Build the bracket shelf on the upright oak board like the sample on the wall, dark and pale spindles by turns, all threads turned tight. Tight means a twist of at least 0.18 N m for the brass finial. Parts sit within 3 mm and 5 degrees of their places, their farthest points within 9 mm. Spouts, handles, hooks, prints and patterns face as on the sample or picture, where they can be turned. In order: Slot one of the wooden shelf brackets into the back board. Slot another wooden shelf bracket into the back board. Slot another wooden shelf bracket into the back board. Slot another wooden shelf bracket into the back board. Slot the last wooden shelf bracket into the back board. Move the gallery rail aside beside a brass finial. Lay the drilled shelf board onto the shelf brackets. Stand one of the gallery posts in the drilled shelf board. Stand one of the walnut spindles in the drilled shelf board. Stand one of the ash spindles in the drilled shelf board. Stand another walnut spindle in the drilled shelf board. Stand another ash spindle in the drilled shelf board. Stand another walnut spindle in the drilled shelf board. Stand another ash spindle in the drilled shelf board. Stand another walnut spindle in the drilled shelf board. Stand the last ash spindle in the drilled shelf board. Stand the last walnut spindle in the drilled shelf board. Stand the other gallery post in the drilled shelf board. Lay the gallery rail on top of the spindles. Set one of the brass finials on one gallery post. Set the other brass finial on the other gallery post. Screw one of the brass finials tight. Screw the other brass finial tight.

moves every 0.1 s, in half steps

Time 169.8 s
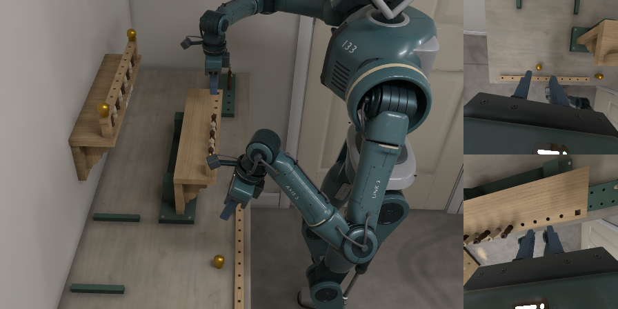C540 R496713583499600499503501600026e536666644 L504718462466594508521500598036e575717439

R499528607
R499532605
R499534605
R499538603502500498500
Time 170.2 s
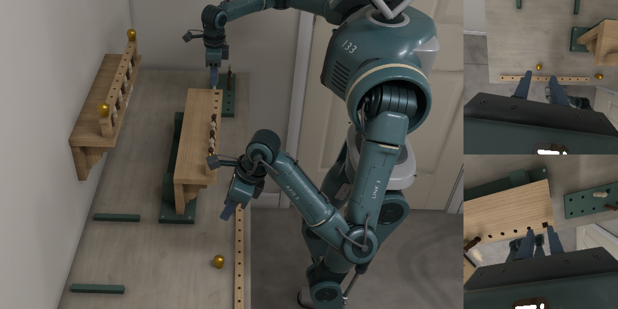C540 R495720606500600499503501600026e549667657 L504718462466594508521500598036e575717439

R499540603
R500542601e547498532
R500544601e544498528
R498544601e541500523
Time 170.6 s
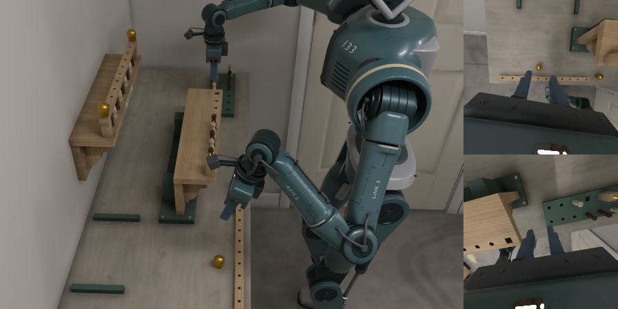C540 R495729628500600500503500600026e560668664 L504718462466594508521500598036e575717439

R498546599
R500548599
R499548595500500500500
R499548583
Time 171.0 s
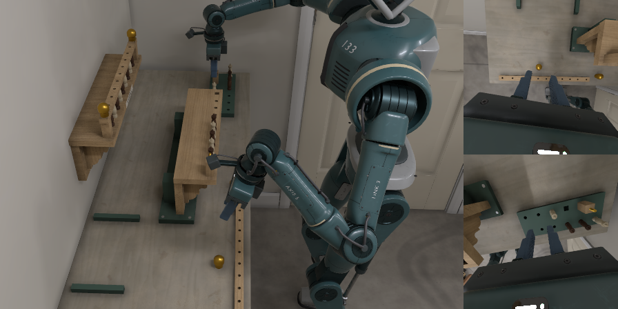C540 R494739649500600499503501600026e566669667 L504717462466594508521500598036e575717439

R499548565
R500544536
R500540514
R500524502
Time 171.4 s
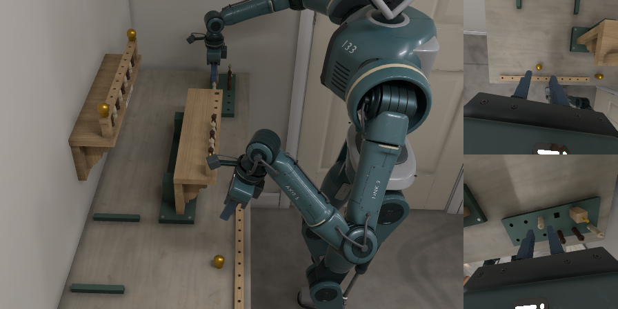C540 R494749656500600499503501600026e566672666 L504718462466594508521500598036e575717439

hold
hold
R500500500
R500502500
R498518500
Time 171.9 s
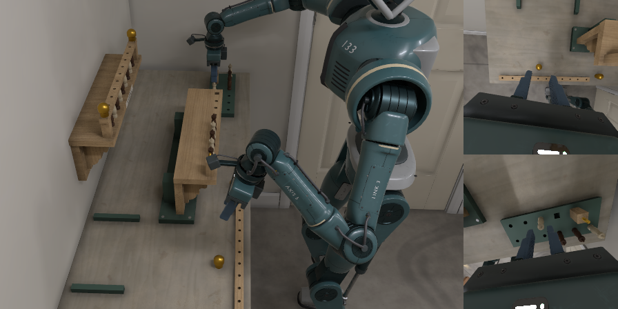C540 R494749656500600499503501600026e566672666 L504718462466594508521500598036e575717439

R498536500
R500548500
R500550500
R500546500
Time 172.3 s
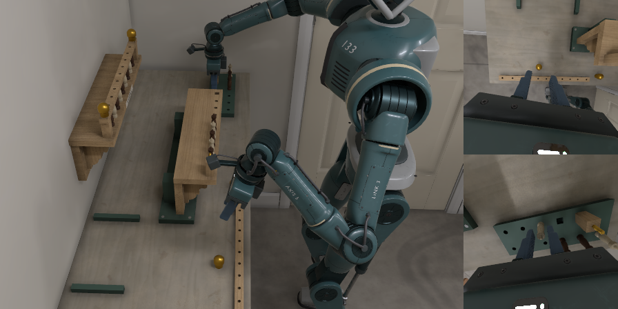C540 R494759656500600499503501600026e564676664 L504718462466594508521500598036e575717439

R500536500e489508492
R500520500
hold
hold
R500500500500500500474
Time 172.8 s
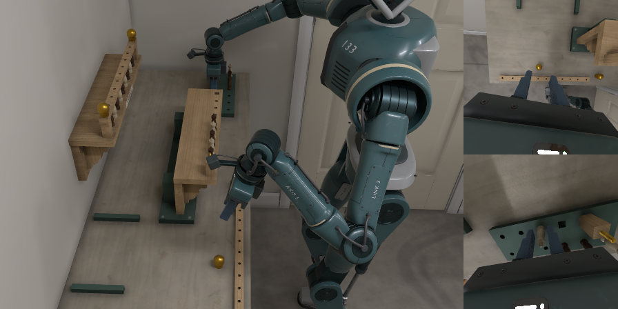C540 R494763656500600499503501600026e563677663 L504718462466594508521500598036e575717439

R500500500
hold
hold
hold
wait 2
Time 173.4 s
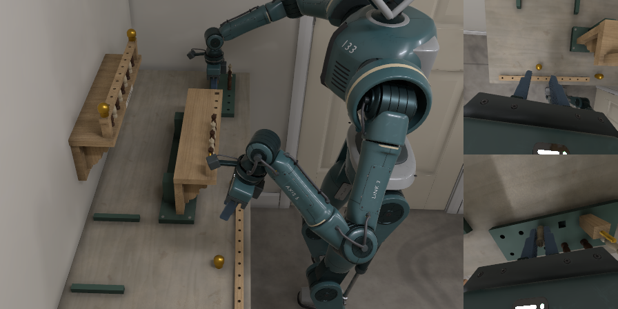C540 R494763656500600499503501600014e563677663 L504718462466594508521500598036e575717439

hold
R500478500
R500456498
R500432490
